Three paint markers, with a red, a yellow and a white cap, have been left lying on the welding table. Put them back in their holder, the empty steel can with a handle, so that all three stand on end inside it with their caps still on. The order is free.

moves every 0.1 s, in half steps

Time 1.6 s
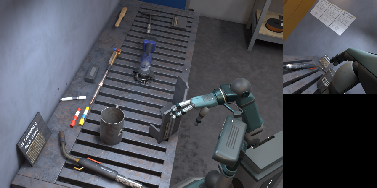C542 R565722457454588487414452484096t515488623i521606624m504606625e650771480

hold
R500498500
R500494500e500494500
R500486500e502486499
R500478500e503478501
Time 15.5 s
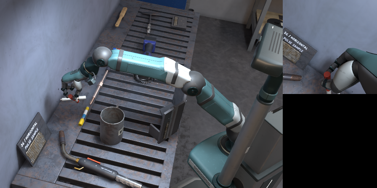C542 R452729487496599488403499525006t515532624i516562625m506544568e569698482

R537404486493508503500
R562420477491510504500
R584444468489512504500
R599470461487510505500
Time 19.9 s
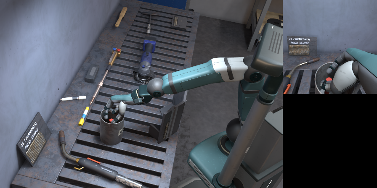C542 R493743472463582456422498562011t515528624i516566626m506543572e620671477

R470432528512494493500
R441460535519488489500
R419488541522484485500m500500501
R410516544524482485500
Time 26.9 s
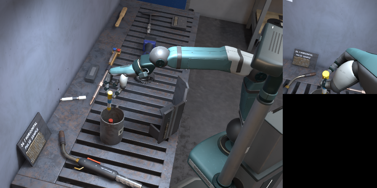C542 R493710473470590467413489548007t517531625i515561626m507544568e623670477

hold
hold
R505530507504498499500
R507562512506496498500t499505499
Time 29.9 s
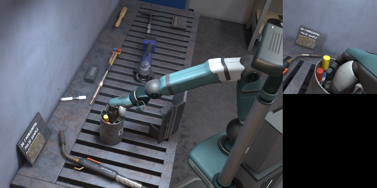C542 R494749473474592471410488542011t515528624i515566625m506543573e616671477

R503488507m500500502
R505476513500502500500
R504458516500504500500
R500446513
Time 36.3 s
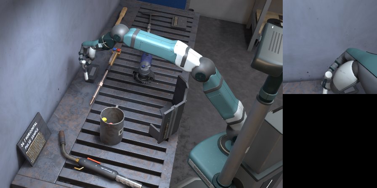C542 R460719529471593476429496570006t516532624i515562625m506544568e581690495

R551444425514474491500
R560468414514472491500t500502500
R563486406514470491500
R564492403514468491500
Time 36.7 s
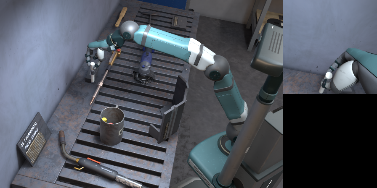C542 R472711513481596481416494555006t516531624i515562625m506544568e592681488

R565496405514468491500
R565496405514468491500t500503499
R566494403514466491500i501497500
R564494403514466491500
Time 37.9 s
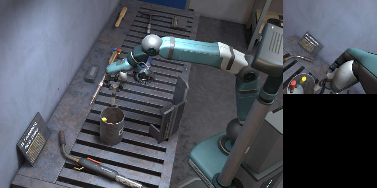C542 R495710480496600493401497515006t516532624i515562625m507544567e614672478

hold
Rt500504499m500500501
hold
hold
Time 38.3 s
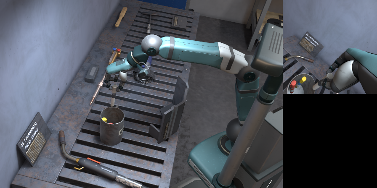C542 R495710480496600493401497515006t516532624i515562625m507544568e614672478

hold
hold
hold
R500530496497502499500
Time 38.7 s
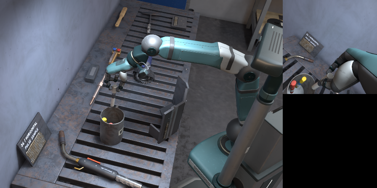C542 R495710480496600493401497515006t516532624i515562625m507544568e614672478

R501560491494506500500
R502578489494508500500
R503582490494506500500
R503586490496504500500
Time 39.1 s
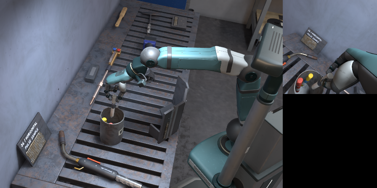C542 R496724478496599489402498520006t516532624i515562625m507544568e615671477

R505588490
R505582490498500501500
R504576492
R502566495
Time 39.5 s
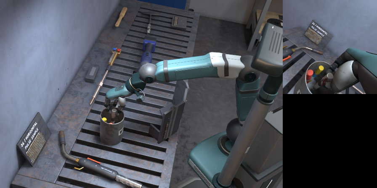C542 R496741476496599488402499520005t516532624i515562625m507544568e614672477

R501552497
R501530497
hold
hold
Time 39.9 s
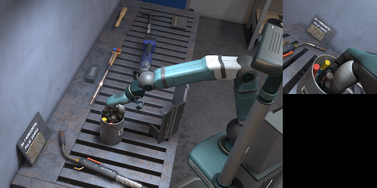C542 R496748476496599487402499520005t516532624i515562625m507544568e612672477

hold
hold
hold
hold
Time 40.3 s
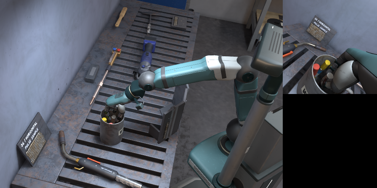C542 R496748476496599487402499520005t516532624i515562625m507544568e612672477

hold
hold
Rt500502500i500498500
Rt500499500i500501500
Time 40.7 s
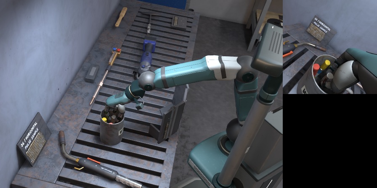C542 R496748476496599487402499520006t516532624i515562625m507544568e612672477

Rt500497500i500502500
Rt500497500i500503500
hold
Rt500498500i500501500m500500502
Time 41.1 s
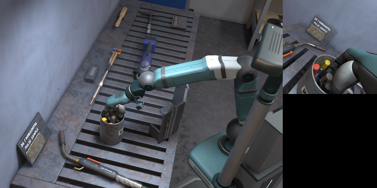C542 R496748476496599487402499520010t515529625i515565625m507544568e612672477

Rm500499504
hold
R501484502i500501500m500499503
R501460502m500500502
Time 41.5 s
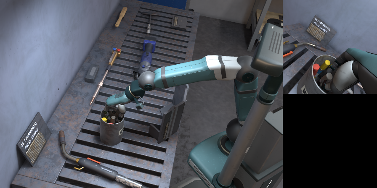C542 R496747476496599488402499520011t515528624i515565625m507543572e613672477

R501432504500502500500m500500502
R501414504
R500406504m500501501
R501406504
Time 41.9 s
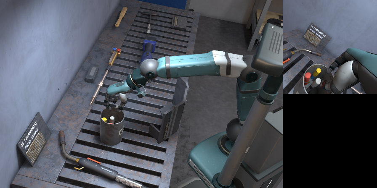C542 R497731476496599487402499521011t515528624i515566625m507543574e616671477

R501414504
R501428504
R501454502
hold
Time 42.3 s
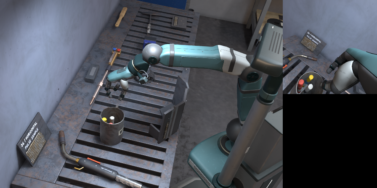C542 R497717477496599488402499521012t515528624i515566625m507544574e616671477

R500496500
hold
hold
hold
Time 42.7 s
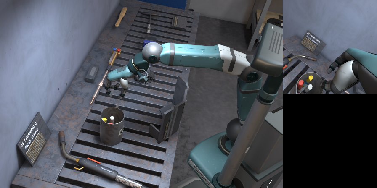C542 R497716477496599488402499521012t515528624i515566625m507544574e616671477

hold
hold
hold
hold
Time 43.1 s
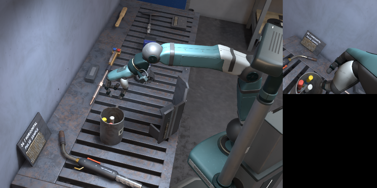C542 R497716477496599488402499521012t515528624i515566625m507544574e616671477

done
